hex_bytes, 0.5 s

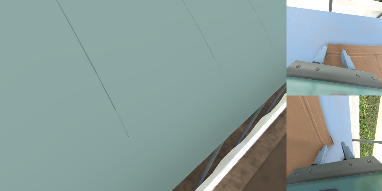R 324 1024 1020, 47 67 -58, 42 -75 -52, 45. L 592 1030 1259, 34 69 -64, -89 1 -46, 46. Base. Camera 1065, 1 66 75, 100 -2 0

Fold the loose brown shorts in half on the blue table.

7F187F78F8008008009668597E279A80080080094E800800800
